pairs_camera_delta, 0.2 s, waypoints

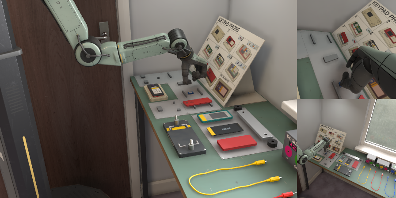R 193 -70 1521, 4 89 45, 70 -34 62, 8, tips 22 37 129, 24 76 130, 8 52 89, -13 49 80. Camera 667, -4 -89 -45

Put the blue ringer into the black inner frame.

position x=+1 y=+2 z=-4 rotation rx=-0.2 ry=-8.3 rz=-3.7 grip=-1 thumb thumb_x=+0 thumb_y=+0 thumb_z=+0 index index_x=+0 index_y=-1 index_z=+0 middle middle_x=+0 middle_y=+0 middle_z=+0 ring ring_x=-1 ring_y=+0 ring_z=-1
